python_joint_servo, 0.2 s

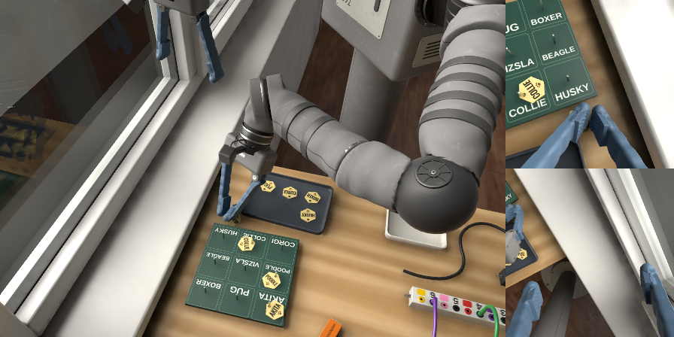R joints 145 -5 -145 93 -37 66 172, 491 0 1088, 0 0 -100, 54 -84 0, 124. L joints 74 46 -95 124 79 -111 -37, 501 214 865, 44 21 -87, 42 -91 -1, 2. Camera 642 687 1532, -26 -62 -74, -92 39 0
right.servo_j([2.529, -0.088, -2.533, 1.628, -0.645, 1.147, 3.010])
right.gripper.move(0.124)
left.servo_j([1.289, 0.795, -1.664, 2.167, 1.380, -1.940, -0.649])
left.gripper.move(0.002)

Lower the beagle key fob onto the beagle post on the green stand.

left.servo_j([1.288, 0.792, -1.631, 2.134, 1.411, -1.843, -0.840])
left.gripper.move(0.006)
